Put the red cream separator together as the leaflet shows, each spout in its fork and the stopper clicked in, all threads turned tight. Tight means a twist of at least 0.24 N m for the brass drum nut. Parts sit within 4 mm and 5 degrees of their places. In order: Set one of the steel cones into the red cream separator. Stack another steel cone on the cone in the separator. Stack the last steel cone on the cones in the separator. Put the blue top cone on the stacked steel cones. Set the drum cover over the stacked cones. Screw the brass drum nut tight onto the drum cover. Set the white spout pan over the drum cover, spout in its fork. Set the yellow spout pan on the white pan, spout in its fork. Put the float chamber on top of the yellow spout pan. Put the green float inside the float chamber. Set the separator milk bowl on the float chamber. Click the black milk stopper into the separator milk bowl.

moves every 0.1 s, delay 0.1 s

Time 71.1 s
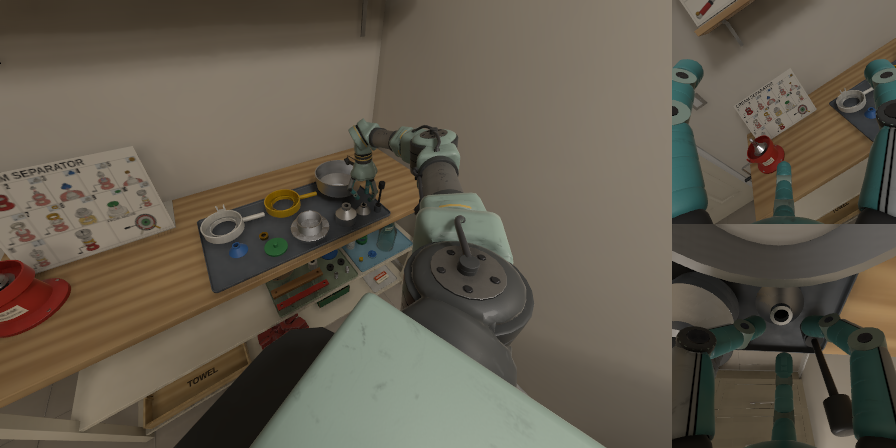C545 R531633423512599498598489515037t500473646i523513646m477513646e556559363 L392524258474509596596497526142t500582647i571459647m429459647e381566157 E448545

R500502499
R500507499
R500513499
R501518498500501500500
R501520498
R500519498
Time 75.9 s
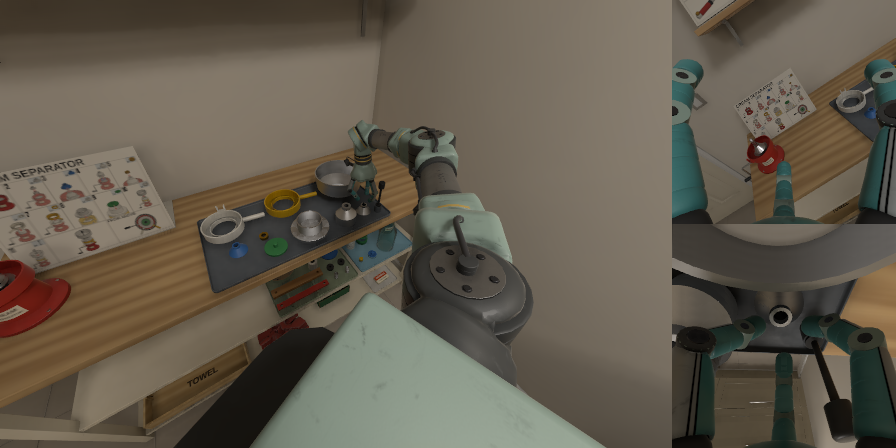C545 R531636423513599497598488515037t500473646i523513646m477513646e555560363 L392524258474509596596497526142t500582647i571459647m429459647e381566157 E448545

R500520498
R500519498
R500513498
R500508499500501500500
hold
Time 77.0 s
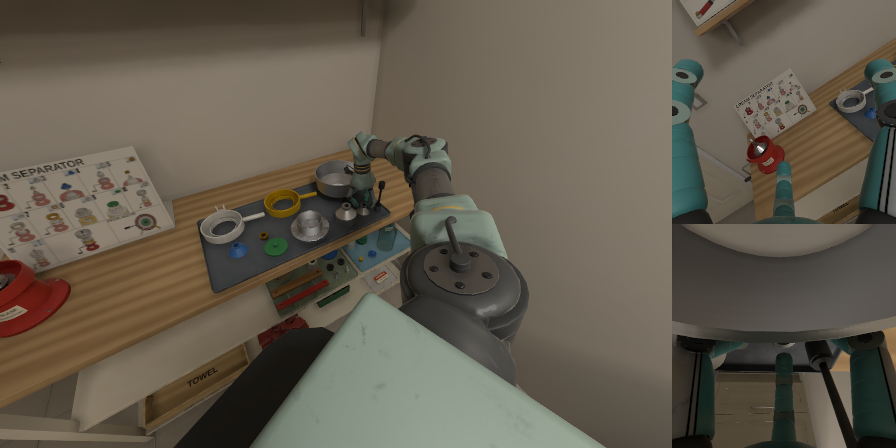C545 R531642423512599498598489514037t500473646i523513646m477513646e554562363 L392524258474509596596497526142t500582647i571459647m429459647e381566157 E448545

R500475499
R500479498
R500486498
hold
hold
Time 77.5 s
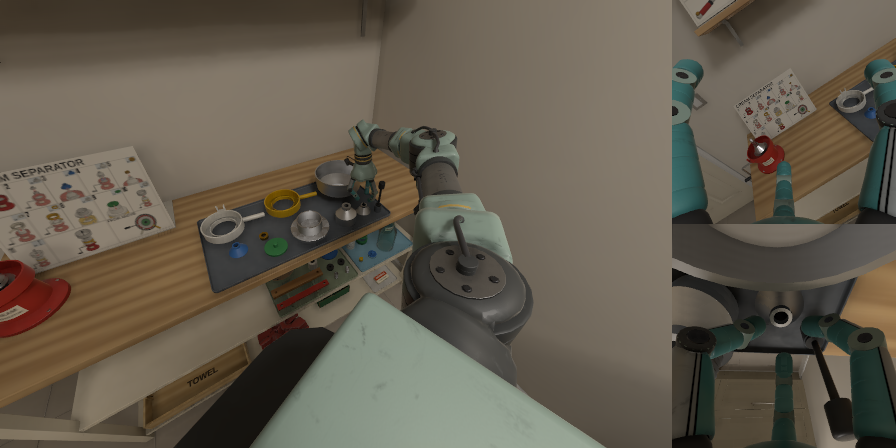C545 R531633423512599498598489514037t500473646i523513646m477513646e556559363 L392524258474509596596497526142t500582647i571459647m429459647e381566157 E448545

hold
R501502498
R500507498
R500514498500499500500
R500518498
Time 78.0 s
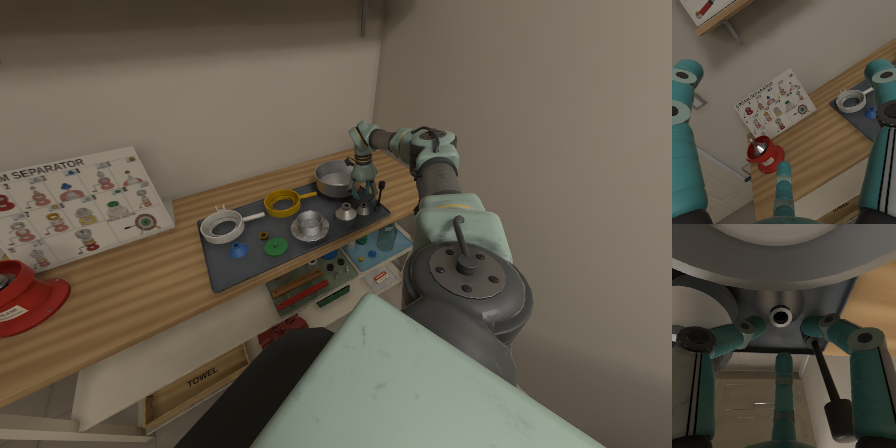C545 R531636423512599498598489515037t500473646i523513646m477513646e555560363 L392524258474509596596497526142t500582647i571459647m429459647e381566157 E448545

R501520499
R500519499
R500513499
R500507498
hold
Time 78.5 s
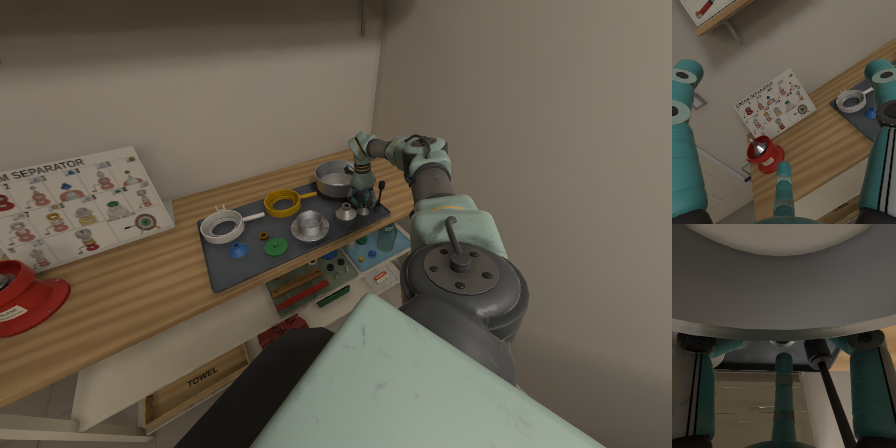C545 R531644423512599498598488515037t500473646i523513646m477513646e553564363 L392524258474509596596496526142t500582647i571459647m429459647e381566157 E448545

R500500498
hold
hold
R500492499
R500486499
R501478498
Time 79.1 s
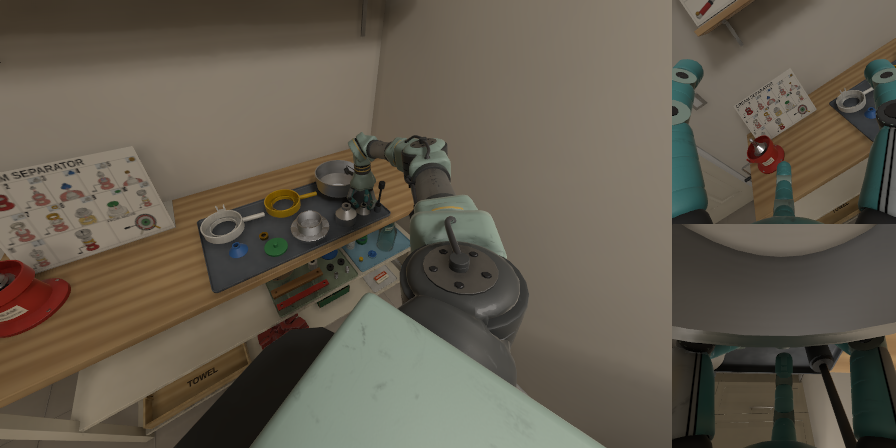C545 R531642423512599498598489515037t500473646i523513646m477513646e554563363 L392524258474509596596497526142t500582647i571459647m429459647e381566157 E448545

R501475498
R501475498
R500479498
hold
R500493499
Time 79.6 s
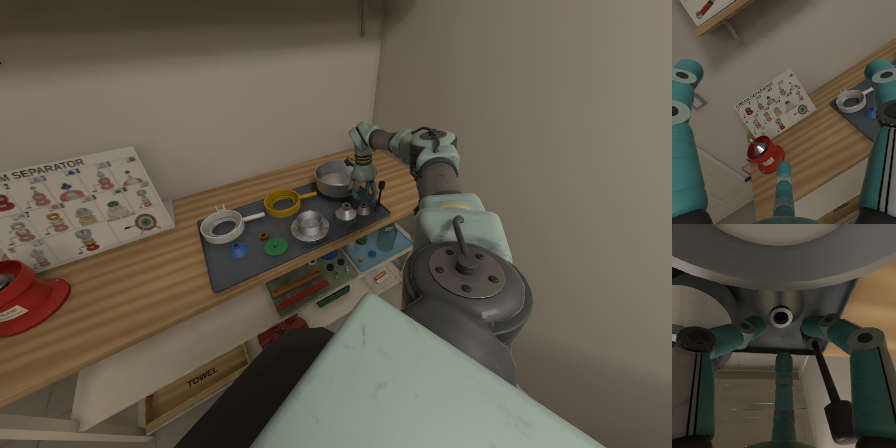C545 R531634423512599498598489515037t500473646i523513646m477513646e556559363 L392524258474509596596497526142t500582647i571459647m429459647e381566157 E448545

hold
hold
hold
R501502498
R500506498
R500513499
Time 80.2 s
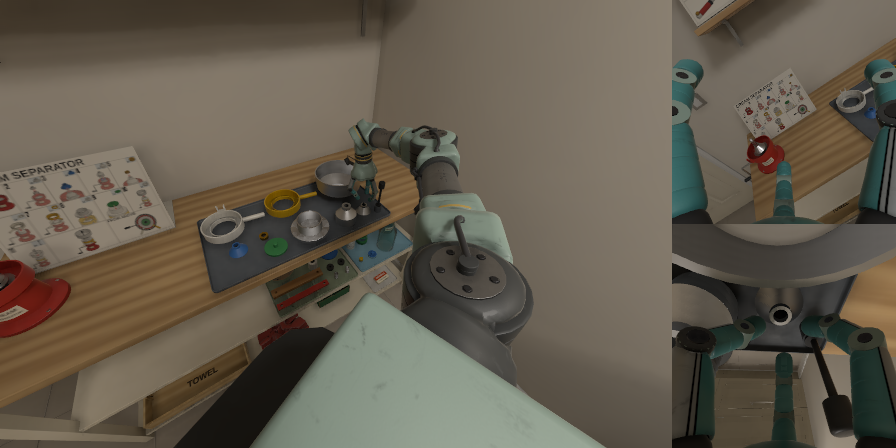C545 R531634423512599498598489515037t500473646i523513646m477513646e556560363 L392524258474509596596496526142t500582647i571459647m429459647e381566157 E448545

R500518499
R500520499
R500519498
R500513499
R500507499
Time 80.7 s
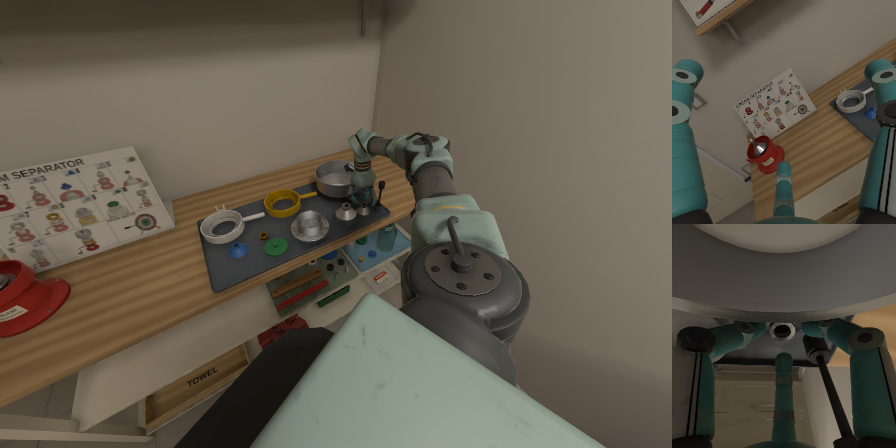C545 R531643423512599497598488515037t500473646i523513646m477513646e553564363 L392524258474509596596496526142t500582647i571459647m429459647e381566157 E448545

hold
hold
hold
R500499498t500504500i497498500m503498500
Ri496498500m504498500
Rt500504500i496498500m504498500
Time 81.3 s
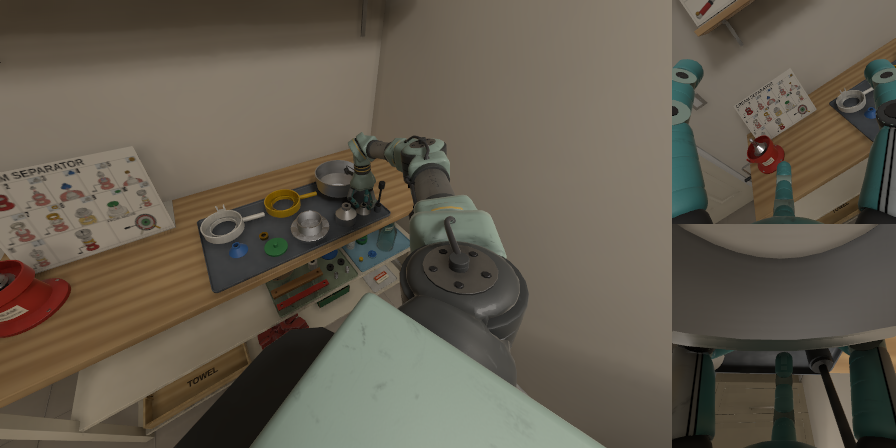C545 R531644423512599498598489515032t500476646i521512646m479512646e553564363 L392524258474509596596497526142t500582647i571459647m429459647e381566157 E448545

Rt500504500i496498500m504498500
Rt500504500i496498500m504498500
Rt500504500i496498500m504497500
Rt500502500i496498500m504497500
Ri499499500m501499500
Rt500505497i493496496m507496496
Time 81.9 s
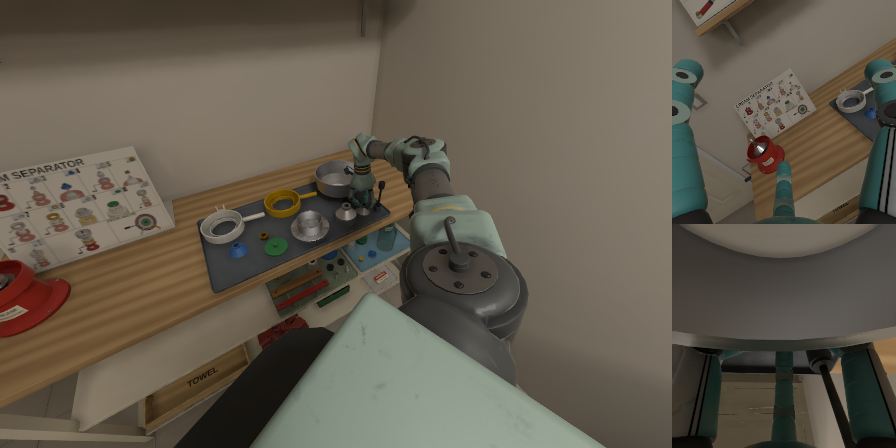C545 R531644423512599498598489515023t500480647i517510647m483510647e553564363 L392524258474509596596497526142t500582647i571459647m429459647e381566157 E448545

Rt500510496i487493493m513492493
Rt500511495i486492492m514491492
Rt500508497i490494495m511494494
R500499498
hold
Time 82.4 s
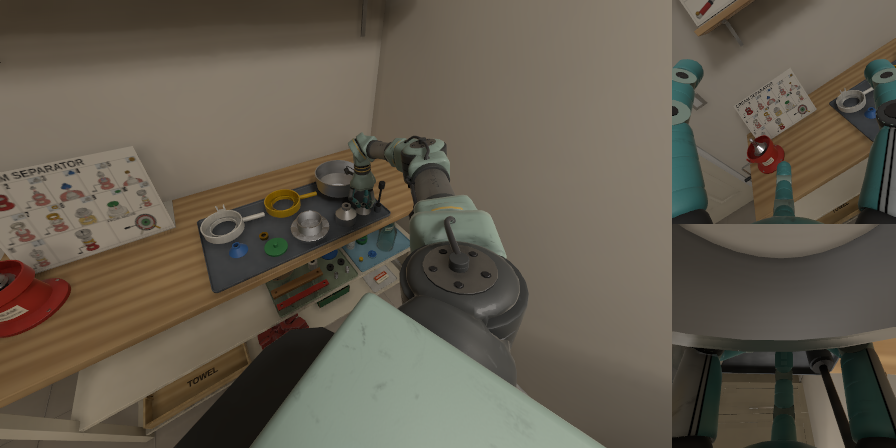C545 R531644423512599498598489515020t500481646i515509646m484509646e553564363 L392524258474509596596497526142t500582647i571459647m429459647e381566157 E448545

hold
R500499499
hold
hold
hold
R500498499
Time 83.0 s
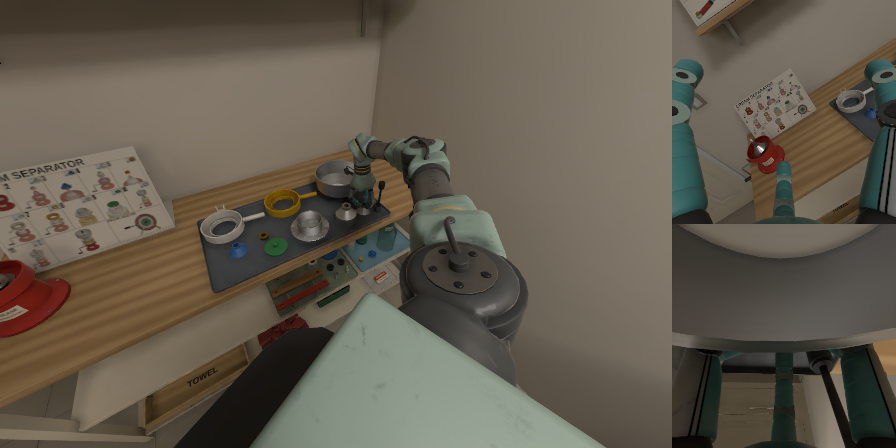C545 R531644423512599498598489515020t500482646i515509646m484509646e553564363 L392524258474509596596497526142t500582647i571459647m429459647e381566158 E448545

R500493499
R500487498
R501475498
R501464498
R499453499501501500500
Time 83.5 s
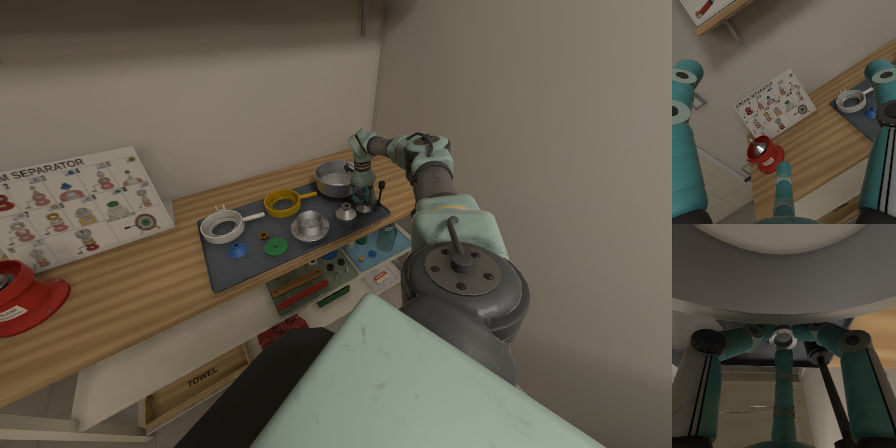C545 R531637423512599498598489515020t500481646i516508646m484509646e555561363 L392524258474509596596496526142t500582647i571459647m429459647e381566157 E448545

R494447498503502501500
R485446496507504502500
R474448494512506504500
R459452492517509507500
R446456489521512510500
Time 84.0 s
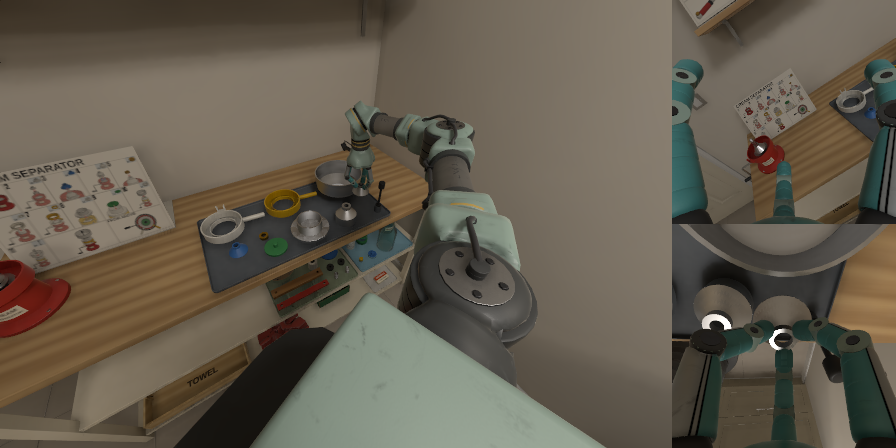C545 R523616422508599510599492507020t500481646i516508646m484509646e562553361 L392524258474509596596497526142t500582647i571459647m429459647e381566157 E448545

R437460486523514513500e503492498
R432463483522516516500e496493501
R430467480519516519500
R429471477516516521500
R429474473512515522500
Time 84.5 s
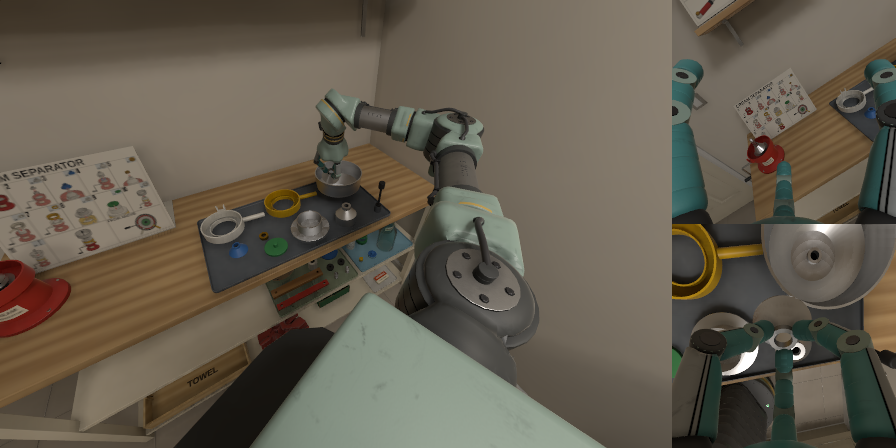C545 R490599416489590542597519483020t500481646i516508646m484509646e561550362 L392524258474509596596496526142t500582647i571459647m429459647e381566158 E448545

R430479471508514522500
R436483471504513521500
R444488474501511518500
R458491479499509514500
R472495485499506509500
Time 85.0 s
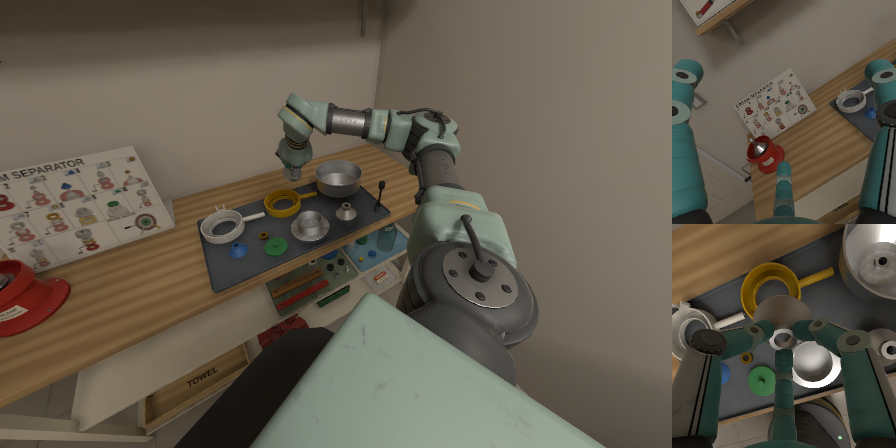C545 R466594406475583550585544470020t500481646i516508646m484509646e550551365 L392524258474509596596496526142t500582647i571459647m429459647e381566158 E448545

R486497491499503505500
R494498495
hold
hold
Rt500509496i489495495m510494496
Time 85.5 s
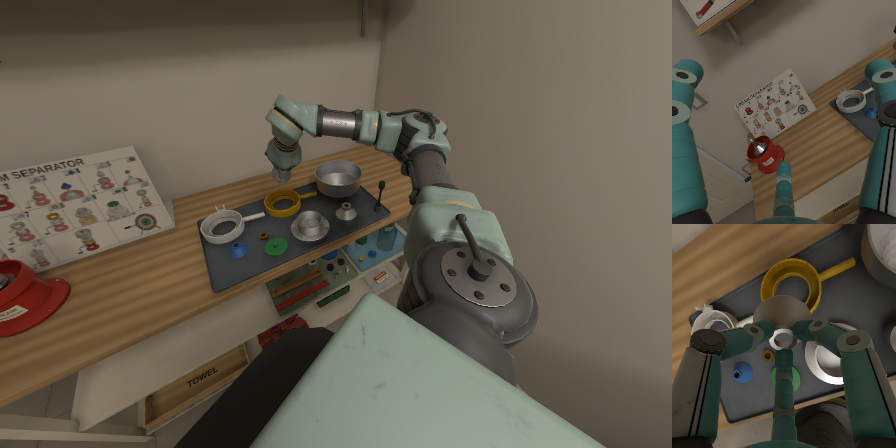C545 R462593404473582550582547467020t500481646i516508646m484509646e547552365 L392524258474509596596497526142t500582647i571459647m429459647e381566157 E448545

hold
hold
R502499499
hold
hold
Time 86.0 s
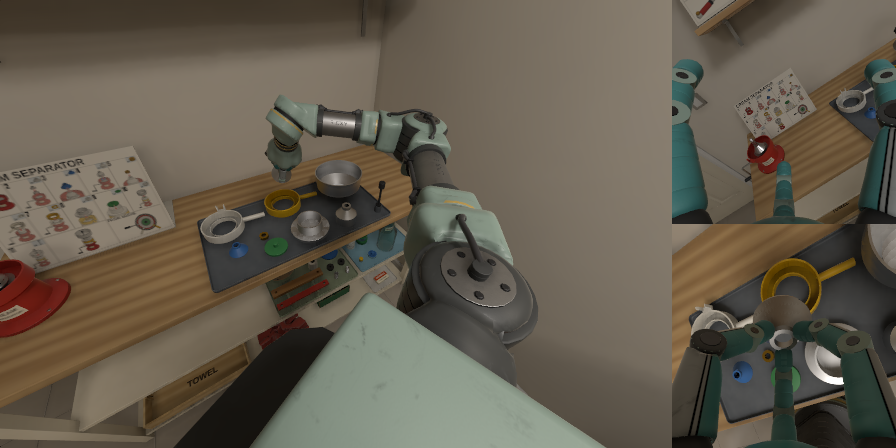C545 R462593404473582550582547467020t500482646i515509646m484509647e547552365 L392524258474509596596496526142t500582647i571459647m429459647e381566157 E448545

hold
hold
B503503500
Ri490494495m512494494 B507509500
B512516499
B517523499
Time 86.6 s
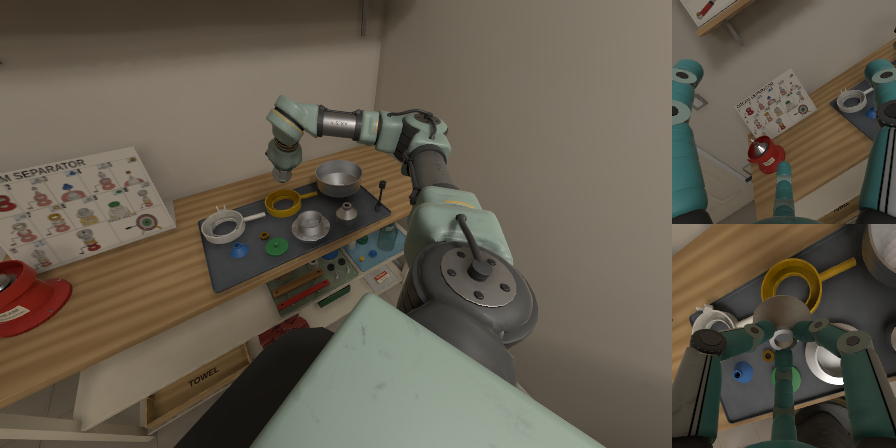C545 R461594404472582549582547467020t500482646i515509646m484509646e545552365 L391524258474509596596497526142t500582647i571459647m429459647e379567157 E448545

B522529499
B527535499
B531540499
B534545499
B537548499
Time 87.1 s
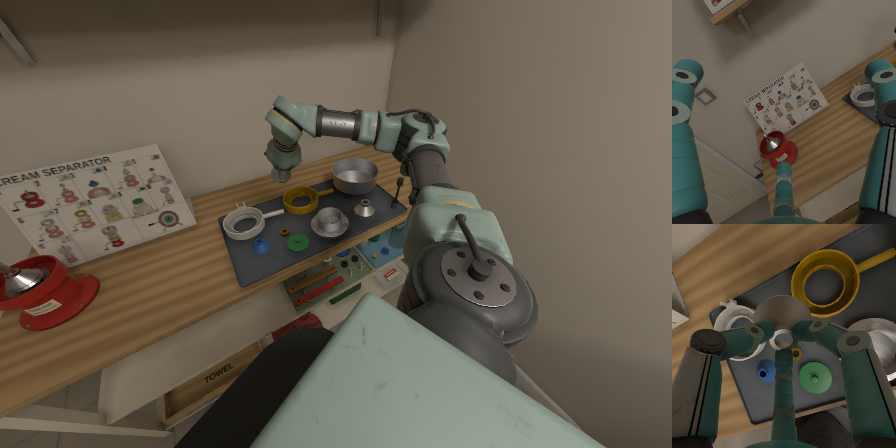C545 R461594404473582550582547467020t500482646i515509646m484509646e546552365 L391524258474509596596497526142t500582647i571459647m429459647e381567157 E448545

B539551498
B541554498
B542556498
B543557499
B543557499
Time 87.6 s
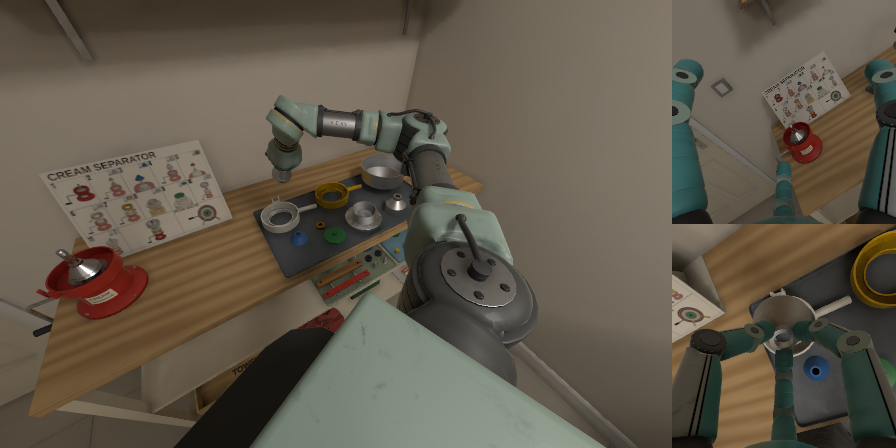C545 R462593404473582550582547467020t500482646i515509646m484509646e543552364 L392524258474509596596496526142t500582647i571459647m429459647e377566156 E448545

B543556498
B542554498
B540551499
B537548499
B534544498
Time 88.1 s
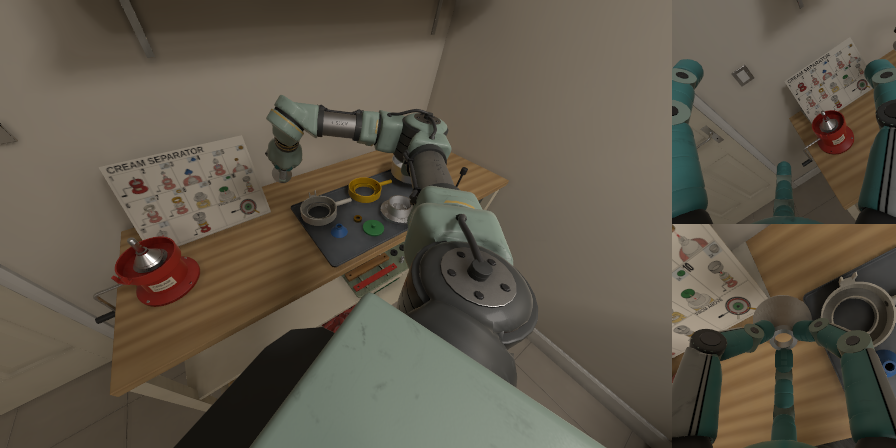C545 R462593404473582550582547467020t500482646i515509646m484509646e545552365 L392524258474509596596496526142t500582647i571459647m429459647e379566157 E448545

B530540498
Rm512495494 B526535499
B522529500
B518523500
B513517499
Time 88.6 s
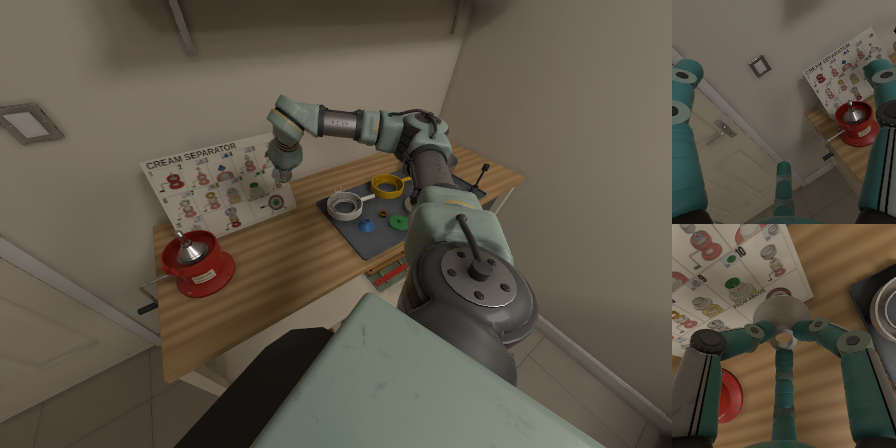C545 R463593404473582550582547467020t500482646i515509646m484510646e548552365 L392524258474509596596496526142t500582647i571459647m429459647e381566158 E448545

B507510499
hold
hold
hold
hold
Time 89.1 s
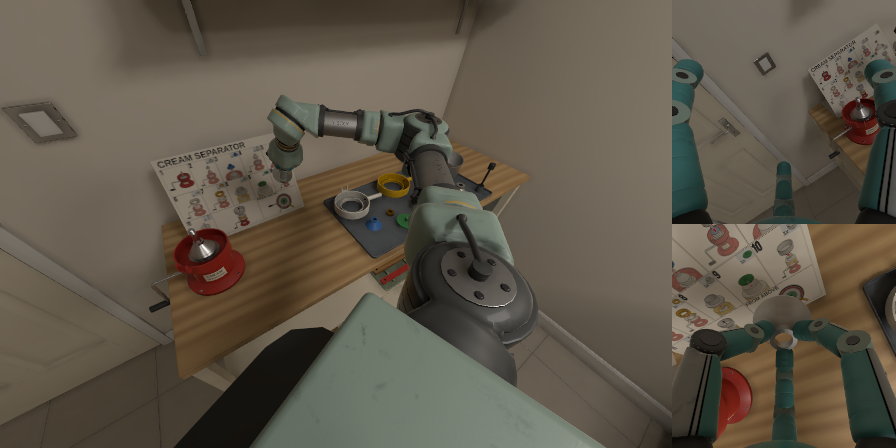C545 R462593404473582550582547467020t500482646i515509646m485510646e548552365 L392524258474509596597497526142t500582647i571459647m429459647e381566157 E448545

hold
hold
hold
hold
hold
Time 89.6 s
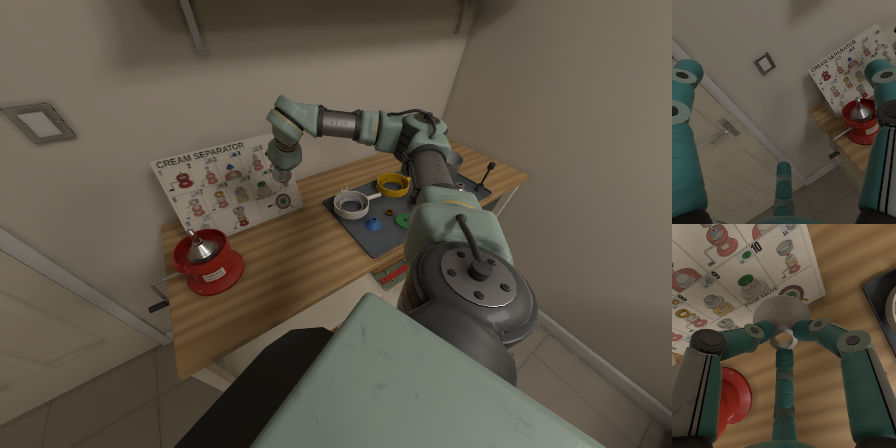C545 R462593404473582550582547467020t500482646i515509646m485510646e548552365 L392524258474509596596496526142t500582647i571459647m429459647e381566158 E448545

Rm510494495
hold
hold
R494498495499501501500
R486498490497503503500
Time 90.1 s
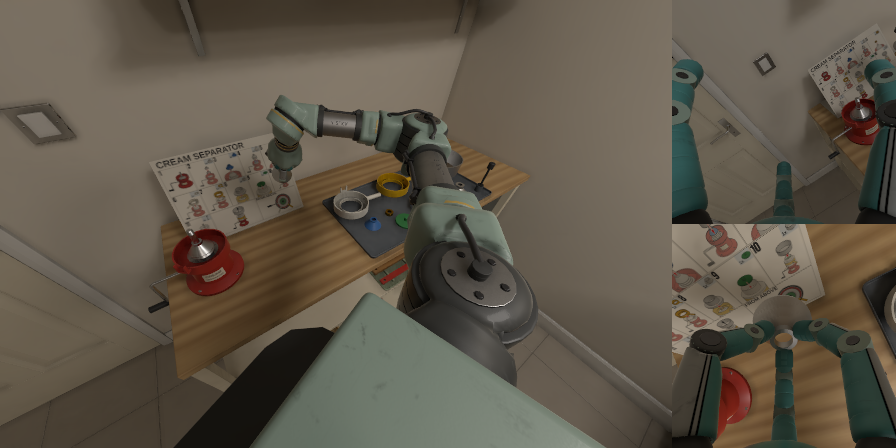C545 R462593404473582550582547467020t500482646i515509646m484509646e547552365 L392524258474509596596496526142t500582647i571459647m429459647e381566157 E448545

R472497481493506505500
R460497472490508507500
R448496462486510507500
R442496455482513507500
R438494449479515504500
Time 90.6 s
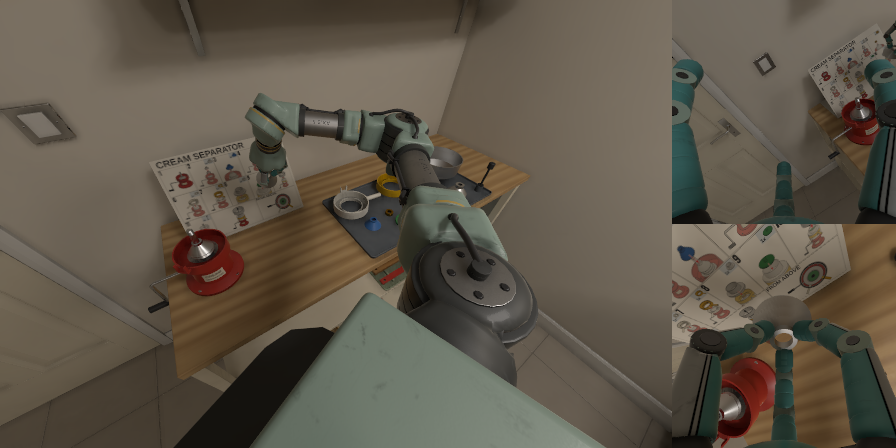C545 R446593393471586541574548452020t500482646i515509646m484509646e530552366 L392524258474509596596496526142t500582647i571459647m429459647e381566157 E448545

R439493445477516500500i489494494m512494494
R442491442476516495500t500510495i487493493m513493493
R445491440476517491500t500511495i486492492m515492492
R450493441477517487500t500510495i487493493m513493493
R455496443479516485500t500508497i490494495m511495495
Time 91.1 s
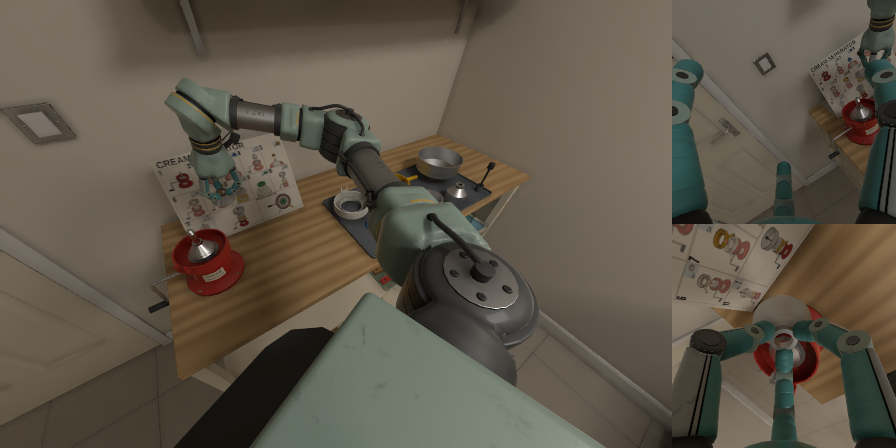C545 R418591366485598512557518420020t500482646i515509646m484509646e497547359 L392524258474509596596496526142t500582647i571459647m429459647e381566157 E448545

R465502452483513486500
R475506463487510488500
R487510478492506492500
R495510489
R500507496
